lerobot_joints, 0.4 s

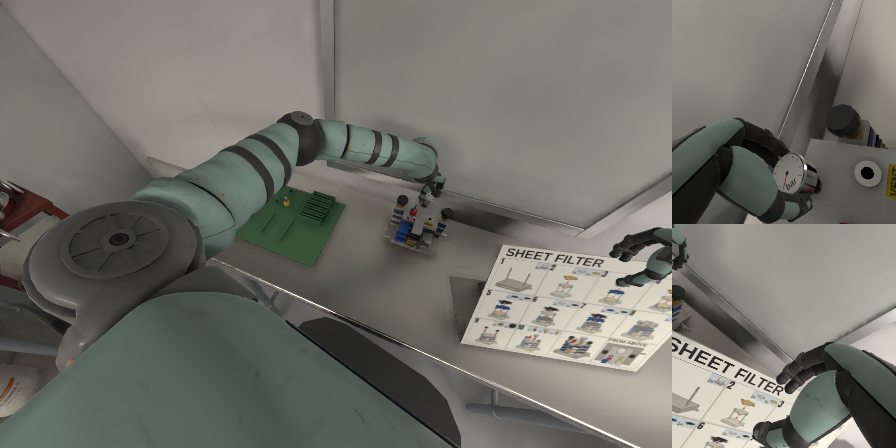R joints 95 87 -94 126 84 -67 88, 445 -268 336, 0 -1 -100, 100 1 0, 43, tips 12 12 104, 18 67 105, 3 67 106. L joints 77 31 -87 65 78 -46 51, 609 60 167, 0 1 -100, -91 41 0, 35, tips 12 -16 104, 18 -65 105, 3 -63 105. Torso joints 440. Base. Head 33 54. Camera 59 40 674, 50 32 -81, 54 -84 0
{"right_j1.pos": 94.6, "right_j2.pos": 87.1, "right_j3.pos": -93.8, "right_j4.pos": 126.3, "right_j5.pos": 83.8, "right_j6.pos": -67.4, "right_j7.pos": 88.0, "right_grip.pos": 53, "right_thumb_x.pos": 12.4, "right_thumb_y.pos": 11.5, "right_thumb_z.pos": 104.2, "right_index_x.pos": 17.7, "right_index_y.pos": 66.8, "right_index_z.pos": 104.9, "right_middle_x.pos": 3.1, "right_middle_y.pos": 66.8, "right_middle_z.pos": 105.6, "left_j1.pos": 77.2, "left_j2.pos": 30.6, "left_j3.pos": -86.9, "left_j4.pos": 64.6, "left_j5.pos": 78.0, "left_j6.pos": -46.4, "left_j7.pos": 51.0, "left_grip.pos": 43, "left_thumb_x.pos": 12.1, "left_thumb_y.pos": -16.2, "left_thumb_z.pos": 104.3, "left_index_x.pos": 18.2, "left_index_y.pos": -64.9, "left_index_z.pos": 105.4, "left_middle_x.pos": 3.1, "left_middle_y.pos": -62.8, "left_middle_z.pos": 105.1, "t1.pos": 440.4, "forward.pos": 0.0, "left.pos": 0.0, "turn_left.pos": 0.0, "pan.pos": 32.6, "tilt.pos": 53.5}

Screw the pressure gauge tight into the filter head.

{"right_j1.pos": 94.7, "right_j2.pos": 87.3, "right_j3.pos": -93.8, "right_j4.pos": 126.7, "right_j5.pos": 83.7, "right_j6.pos": -67.6, "right_j7.pos": 88.2, "right_grip.pos": 53, "right_thumb_x.pos": 12.6, "right_thumb_y.pos": 11.2, "right_thumb_z.pos": 104.2, "right_index_x.pos": 17.8, "right_index_y.pos": 66.8, "right_index_z.pos": 104.9, "right_middle_x.pos": 2.6, "right_middle_y.pos": 67.4, "right_middle_z.pos": 105.5, "left_j1.pos": 70.8, "left_j2.pos": 26.0, "left_j3.pos": -69.3, "left_j4.pos": 46.9, "left_j5.pos": 114.7, "left_j6.pos": -55.6, "left_j7.pos": -22.3, "left_grip.pos": 25, "left_thumb_x.pos": 13.9, "left_thumb_y.pos": -24.1, "left_thumb_z.pos": 103.3, "left_index_x.pos": 17.2, "left_index_y.pos": -55.8, "left_index_z.pos": 104.4, "left_middle_x.pos": 3.0, "left_middle_y.pos": -57.8, "left_middle_z.pos": 104.1, "t1.pos": 440.3, "forward.pos": -0.1, "left.pos": 0.0, "turn_left.pos": 0.0, "pan.pos": 32.5, "tilt.pos": 53.5}
